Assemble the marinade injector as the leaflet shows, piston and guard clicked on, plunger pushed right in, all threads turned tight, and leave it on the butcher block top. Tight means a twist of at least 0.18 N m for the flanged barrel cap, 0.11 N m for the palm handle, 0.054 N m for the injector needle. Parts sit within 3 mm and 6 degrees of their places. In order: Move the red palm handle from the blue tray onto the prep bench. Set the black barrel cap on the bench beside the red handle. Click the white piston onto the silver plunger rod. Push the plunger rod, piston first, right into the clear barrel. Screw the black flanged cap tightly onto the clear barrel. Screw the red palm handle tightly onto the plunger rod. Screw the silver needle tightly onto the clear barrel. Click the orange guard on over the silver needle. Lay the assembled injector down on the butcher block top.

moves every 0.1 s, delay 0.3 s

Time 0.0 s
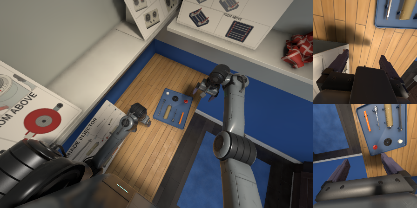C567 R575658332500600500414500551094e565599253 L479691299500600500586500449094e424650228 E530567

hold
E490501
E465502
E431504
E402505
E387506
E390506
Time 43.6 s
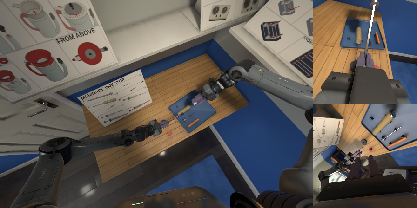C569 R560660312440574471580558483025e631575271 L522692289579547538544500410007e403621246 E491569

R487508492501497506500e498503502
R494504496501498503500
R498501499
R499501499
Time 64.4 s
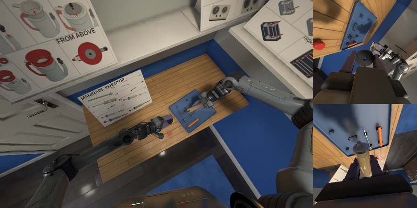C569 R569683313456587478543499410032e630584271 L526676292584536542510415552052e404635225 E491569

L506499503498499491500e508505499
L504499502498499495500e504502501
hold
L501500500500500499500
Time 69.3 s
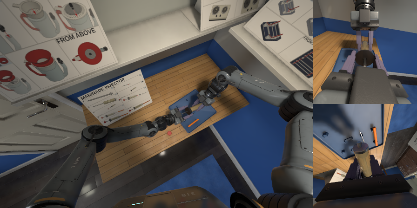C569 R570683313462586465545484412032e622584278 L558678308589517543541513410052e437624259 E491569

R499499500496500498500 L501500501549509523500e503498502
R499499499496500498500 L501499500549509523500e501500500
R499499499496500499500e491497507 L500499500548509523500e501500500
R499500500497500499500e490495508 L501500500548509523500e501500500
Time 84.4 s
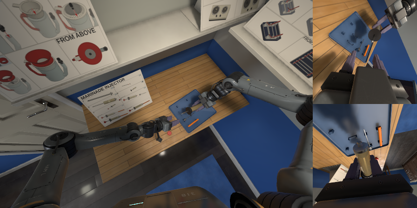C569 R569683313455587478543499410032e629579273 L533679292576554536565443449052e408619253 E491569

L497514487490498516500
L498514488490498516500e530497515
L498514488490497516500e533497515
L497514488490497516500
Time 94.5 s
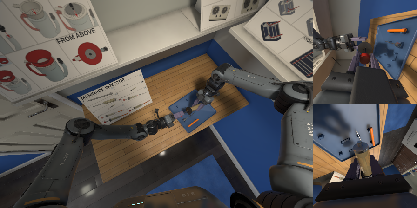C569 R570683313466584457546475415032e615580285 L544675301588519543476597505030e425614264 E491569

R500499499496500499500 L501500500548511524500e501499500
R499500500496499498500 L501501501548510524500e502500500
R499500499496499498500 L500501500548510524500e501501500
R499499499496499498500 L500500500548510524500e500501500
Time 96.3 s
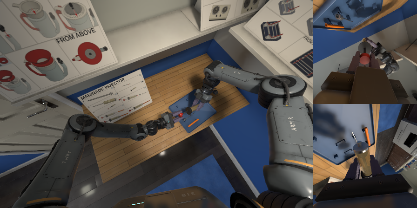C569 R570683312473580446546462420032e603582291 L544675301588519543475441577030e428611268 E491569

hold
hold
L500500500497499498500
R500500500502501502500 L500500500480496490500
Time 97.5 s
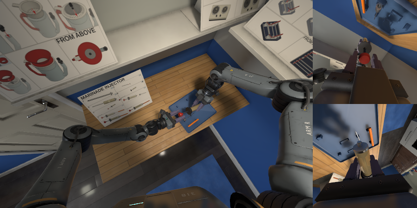C569 R570683312467584457546474415032e613580286 L544675301588519543453542577043e421620258 E491569

R500500500506502503500 L499501500452489477500
R500499500506502504500 L500500500452489477500e498514483
R500499501506501503500 L501499500453490476500
R500500501506501503500 L500499500453490476500
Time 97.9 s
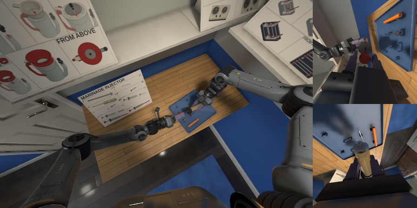C569 R570684313462586465545484412032e620579281 L544675301588519543471594518043e419627251 E491569

R499499500506501504500 L499501500452490477500
R500499500506501504500 L500500500452490477500e503512483
R500499501506502503500 L500499500452489477500
R500500501506502503500 L500500500453489476500
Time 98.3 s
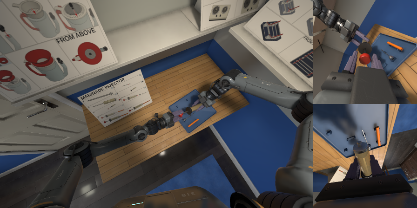C569 R570683313458587475544495410032e626579276 L544675301588519543508584447043e419633242 E491569

R500500500506501503500 L501500500453490476500
R500499501506501503500 L501500500452490476500e508510483
R500499501506501504500 L500499501452490477500
R500500500506501504500 L500500500452490477500
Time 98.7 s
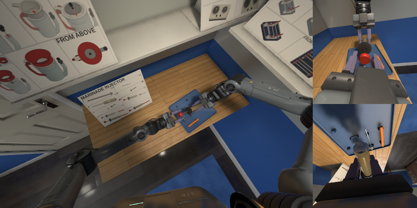C569 R569683313453587484542505409032e631579270 L544675301588519543540519410043e421639233 E491569

R500499500506502503500 L500500500452490476500
R500499501506502503500 L500500500453489476500
R500499501506501503500 L500500500453489477500
R500499500506501503500 L501500500452490477500e516507484
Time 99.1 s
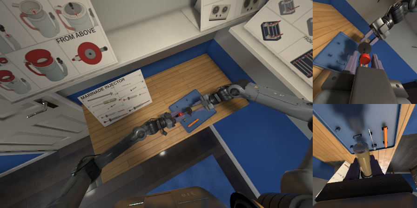C569 R569683313449586493540516410032e635579265 L544675301588519543545441433043e425643225 E491569

R500499501506501503500 L500500501452490476500
R500499501506501504500 L500500500452490476500
R500499501506502504500 L500500499456490478500
L500500500473494487500
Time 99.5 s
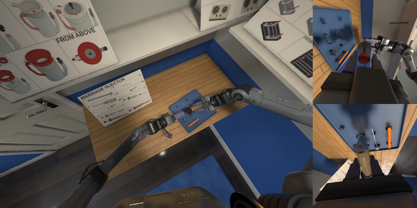C569 R569683313445584502537526411032e638579261 L544675301588519543521402500043e432648216 E491569

L500500501491498496500
hold
L501500500500500500460
L501500500500500500460
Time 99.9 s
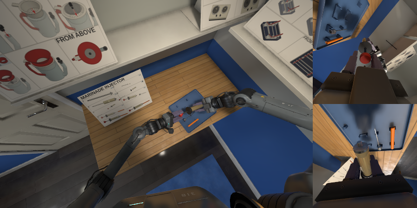C569 R569683314442581508534533412032e641579257 L544675301588519543494414550043e439650210 E491569

L500500500501500500460
hold
L500500500500500500460
hold
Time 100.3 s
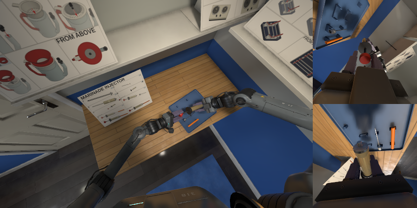C569 R569683314442581508534533412032e641579257 L544675301588519544494414550043e440650210 E491569

hold
hold
L501500500503501502500
R500500499497499499500 L501500500520505510500e488497510
R500500499495499498500 L501500500539509519500
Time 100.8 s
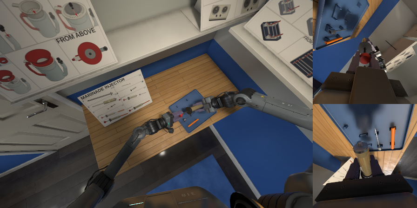C569 R569683314442581508534533412032e641579257 L544675301588519544494414550030e440650210 E491569

R498499500494499497500 L500499501547510523500
R500499499494499497500 L501500500548510523500
R500500499494499497500 L501500501547511523500
R499500499493499497500 L500500501547511524500e482490522
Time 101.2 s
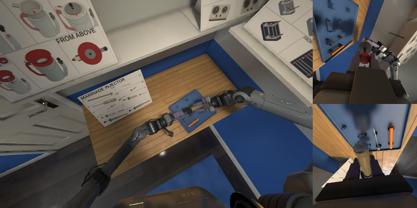C569 R569683314444583504536528411032e640579258 L544675301588519543515402512030e435649214 E491569

R499500500493499497500 L500500501548510524500
R499500499494499497500 L500500500548510524500
R500500499494499497500 L501500500547511524500
R500500499494499497500 L501500500547511524500
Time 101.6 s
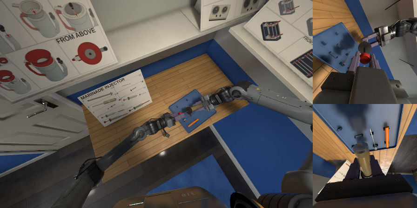C569 R569683314448585494539517410032e637579263 L544675301588519543543431442030e428645222 E491569

R500500500494499497500 L501500501548510524500e490487522
R500500499494499497500 L501500500548510524500
R500499500494499497500 L500500501547510524500
R500500499493499496500e487497515 L500500500547511523500
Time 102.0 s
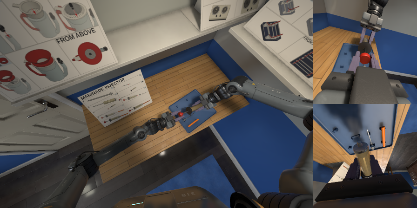C569 R570683313452586485542508409032e633580268 L544675301588519543543506410030e422641230 E491569

R500500499493499496500 L500500500548511524500
R500499500494499497500 L500500501548510524500
R500500499494499497500 L501500500548510523500
R500500499494499497500 L501500500548510523500e501485521
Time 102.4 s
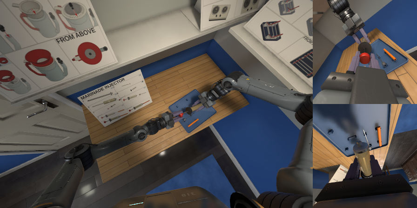C569 R570683313457587476544497410032e628579274 L544675301588519543514576437030e419635239 E491569

R500499500494499497500 L500500501548510524500
R500499500494500497500 L501500501548510524500
R500500499493499497500 L501500500547510523500
R500500499493499497500 L501500500547510524500
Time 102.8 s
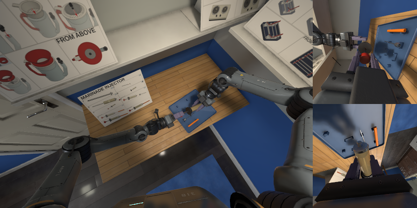C569 R570683313462586466545485412032e621579280 L544675301588519543472595515030e419627250 E491569

R500499500494499497500 L500500501548511524500e508483520
R501499500494499497500 L500500501548511524500
R500499500494499497500 L500500501548510524500
R500500499494499497500 L500501500548510523500
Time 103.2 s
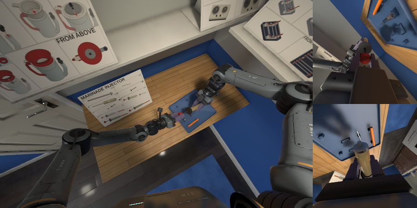C569 R570683312466584458546476415032e616580284 L544675301588519543454554570030e420623255 E491569

R501500499494499497500 L500501500547510523500e514483517
R501499499494499497500 L501500501544509522500
R500499501496499498500 L500499502528506514500
hold
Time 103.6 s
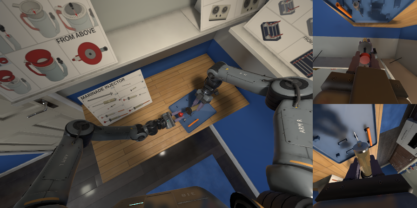C569 R570683312471581450546466418032e608581289 L544675301588519543462475589030e424616263 E491569

R500500499
hold
hold
L500500500500499500514
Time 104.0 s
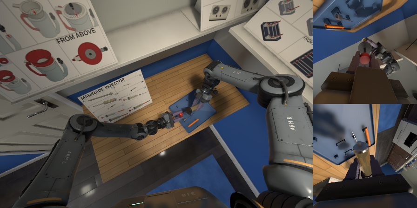C569 R570683312473580446546461420032e602582292 L544675301588519543475441577030e428611268 E491569

hold
hold
L500500501
hold
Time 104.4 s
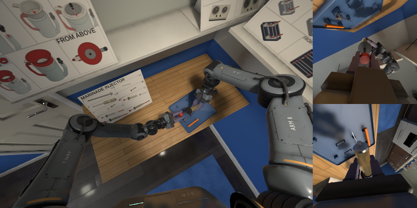C569 R570683312473580446546461420032e602582292 L544675301588519543475441577030e428611267 E491569

hold
L501500500497499498500
R500499500502501502500 L501500500480496490500
R500500501505501503500 L500500500461492481500
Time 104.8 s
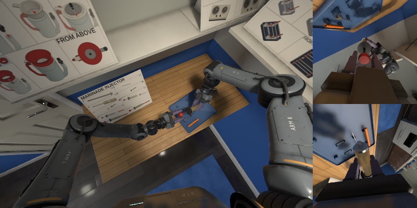C569 R570683312473580446546461420032e602582292 L544675301588519544475441577044e428611267 E491569

R500500501506501503500 L500500499453490477500
R500499501506502503500 L499500500452490477500
R500499501506502504500 L499500500452490477500e491514485
R500499501506501504500 L500500500453489476500
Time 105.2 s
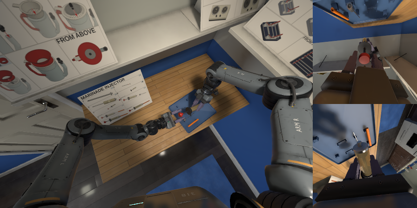C569 R570683312471581450546466418032e606581290 L545675301588519543460482590044e425615264 E491569

R500500500506501503500 L501500500453489476500
R500500500506502503500 L500501500452490477500e494514484
R500499501506502503500 L500499500452490476500
R500499501506501503500 L500499500452489476500
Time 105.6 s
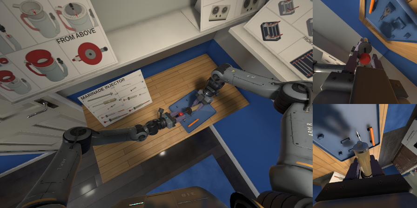C569 R570683313466584458546476414032e614580285 L544676301588519543454559566044e421622257 E491569

R499499500506501504500 L500501499453490477500
R499500500506501504500 L500500500453490477500e499512483
R500499501506501503500 L500500501452490477500
R500499501506502503500 L500500501452490476500
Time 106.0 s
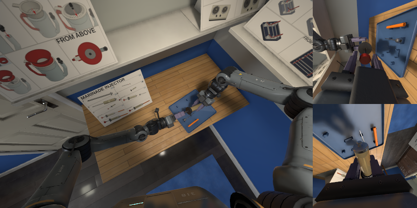C569 R570683313461586467545486412032e621580280 L544675301588519543479598499044e419628249 E491569

R500500501506502503500 L499500500452489476500
R500500500506501504500 L500500499452489477500e504512482
R500499501506501504500 L500500500453490477500
R500499501506501503500 L501499501453490476500
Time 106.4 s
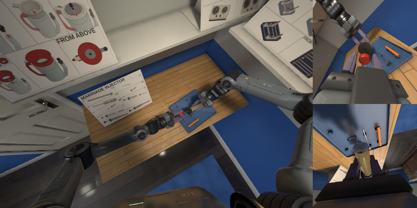C569 R570683313457587477543497410032e627580274 L544675301589519543517572432044e419634240 E491569

R500499500506501503500 L500500500452490476500
R500499500506502503500 L500500500452490477500
R500499501506502503500 L500500500452490477500e510510482
R500499501506501504500 L500500500453489477500
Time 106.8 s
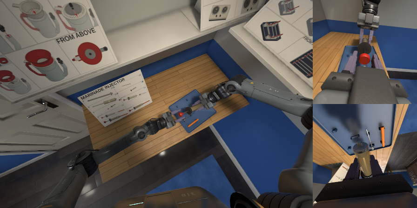C569 R569683313452587486542508409032e632580269 L544675301589518543544498410044e422640232 E491569

R500499500506501504500 L500500500453489477500
R501500500506501503500 L501500500452490476500
R500500501506501503500 L501500501452490476500e516507484
R499499501506502503500 L500500501453490476500
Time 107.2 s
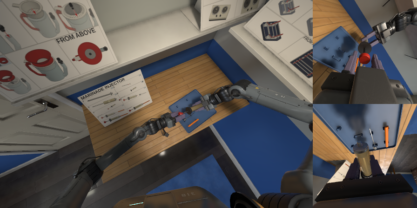C569 R569683313448585495539518410032e636580264 L544675301588519543542426447044e427645223 E491569

R500499500506502503500 L500500500453490477500
R500499500506501503500 L500500499455490478500
L500499500472494486500
R500499500501500501500 L500500500491498496500
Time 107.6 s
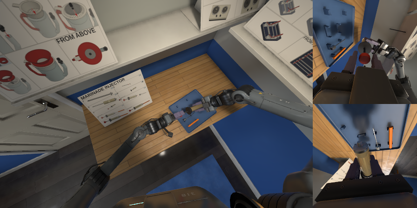C569 R569683314444583504536528411032e639580259 L544675301588518543512402518044e434648215 E491569

hold
L500500500501500500460
L500500500501500500460
L500500501500500500460
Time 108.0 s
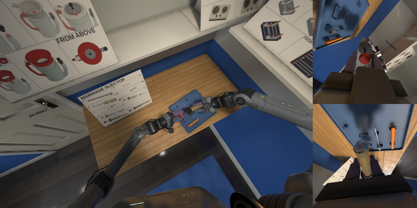C569 R569683314442581508535533412032e641580257 L544675301588519543494414550044e440650210 E491569

L500500500500500500460
hold
hold
L500500500503501502500
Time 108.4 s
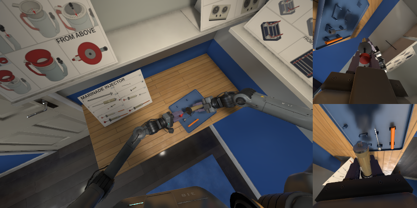C569 R569683314442581508534533412032e641580257 L544675301588519543494414550030e440650210 E491569

R500500500497499499500 L500499500520505510500e488497510
R500500500493499497500 L500499500539508519500
R500499501492499496500 L500499501547510523500
R501500499492499496500 L501500500547511523500
R501500499492499496500 L500500500547511523500
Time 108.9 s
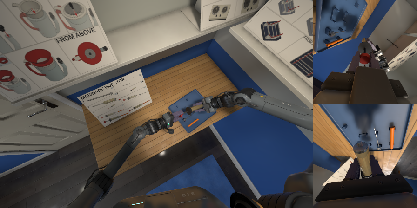C569 R569683313443582506535531412032e640580258 L544675301588519543501408538030e437649212 E491569

R500500500492498496500 L500500500548511524500e482490521
R500500500492498496500 L500500500548511524500
R500500500493499496500 L500500500548511524500
R500500499493499496500 L500500500548510523500
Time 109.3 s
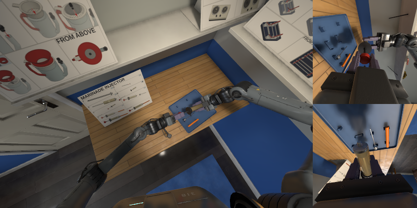C569 R569683313448585494539518410032e636580263 L544675301588519543535413466030e430647219 E491569

R501500499492499496500 L500500500547511523500e488489521
R500499500492498496500e485497517 L500499500547511524500
R500499500492498496500 L500499500548510524500
R501500499492498496500 L500500500548510523500
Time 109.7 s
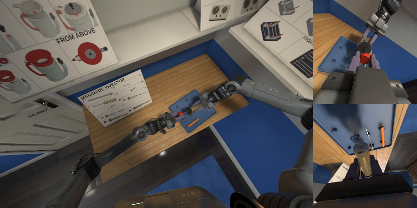C569 R569683313453587483542505409032e631580270 L544676301588518543547475415030e424642228 E491569

R501500499492499496500 L500501500548511523500
R501499500492499496500 L499500501548511524500e495485522
R500499500493498496500 L500500500548510524500
R500500499493498496500 L499500500548510523500
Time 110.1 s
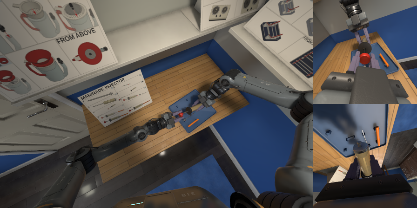C569 R570683313459586471545491411032e625580277 L544675301588519543527554420030e420637236 E491569

R501500499492499496500 L500500500547510523500
R501500500492499496500 L500500501547510524500e501484522
R501500500492498496500 L500500500548510524500
R500500499492498496500 L499500500548511524500
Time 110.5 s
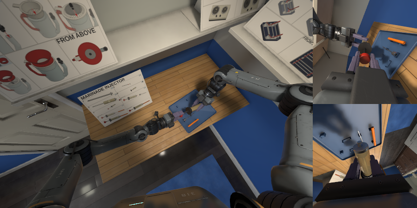C569 R570683312465585460546478414032e617580283 L544675301588519543490597478030e419631245 E491569

R501499499493498496500e475499513 L501500501544510522500
R501499500496499497500 L510502505527506513500
R500499500 L518504509513502506500
L516502507522504511500
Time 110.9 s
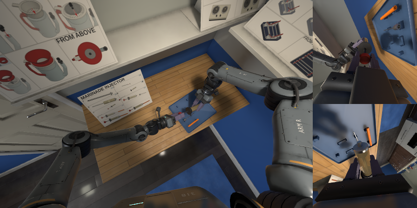C569 R570683312471581449546465418032e606581290 L544675301588520543459576550030e420624254 E491569

L511499505538508519500e518487517
L509499505546510522500e519483520
L510499504547510523500e521484519
L510498503548510523500
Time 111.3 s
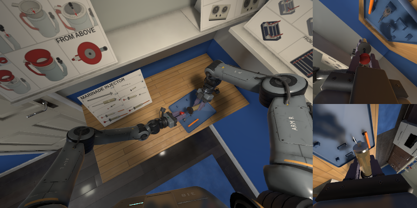C569 R573683313475581447545461419032e603580292 L547676302588519543453543577030e424621258 E491569

R490498496 L509498504545510522500
L509498504528506513500
L509499503510502504500
hold
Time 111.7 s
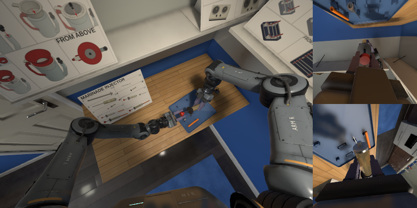C569 R572683313475581447545461419032e603580291 L547677302588519543465466587030e430614266 E491569

hold
L509498503498500499500
L509498503497500498500
hold
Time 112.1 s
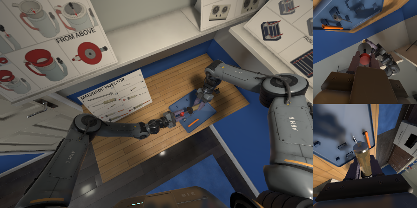C569 R572683313475581447545461419032e603580291 L547677303588519544475441577030e432612268 E491569

hold
L501497499
L494496496499500499538
L496497497
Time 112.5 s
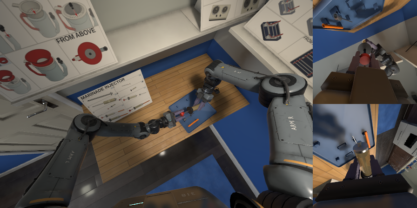C569 R572683313475581447544460420032e602580292 L547676303588519543474443578030e432612268 E491569

L500498499
hold
hold
hold
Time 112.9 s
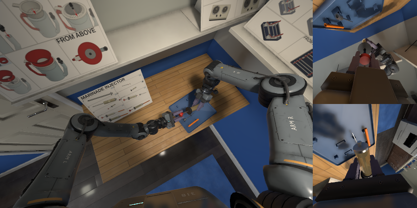C569 R570683312474580446546461420032e602581292 L545676301588520543474443578030e429611268 E491569

hold
hold
hold
hold
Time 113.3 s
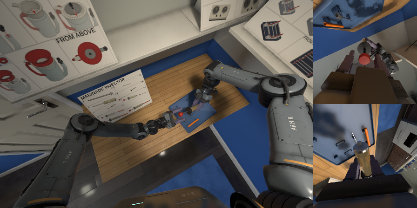C569 R570683312473580446546461420032e602581292 L545675301588519543474444578068e429611268 E491569

L508502504493498497500
L516505508487497493500
L520505509485498492500
L519504508486498493500
L518504509490498495500
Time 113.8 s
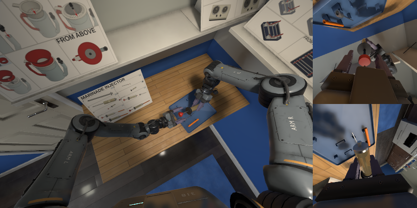C569 R570683312473580446546461420032e602581292 L548676303588519543470450582068e430612268 E491569

L518504508494499497500
L513503507497499499500
L509502504
hold
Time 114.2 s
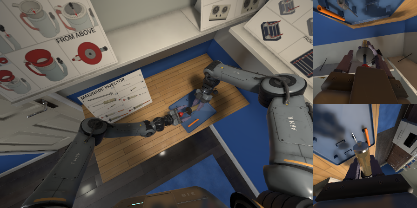C569 R570683312473580446546461420032e602581292 L556678307589518542464469588068e437617265 E491569

L502499501
L501499501500500500460
L501499501500500500460
L501499501500500500460
hold
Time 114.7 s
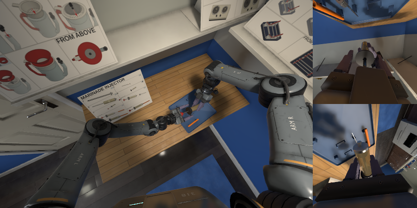C569 R570683312473580446546461420032e602581292 L559679308589519543464471588068e441618265 E491569

L501500501500500500460
L501500500500500500490
L501499500500500500490
L501499500500500500490
hold
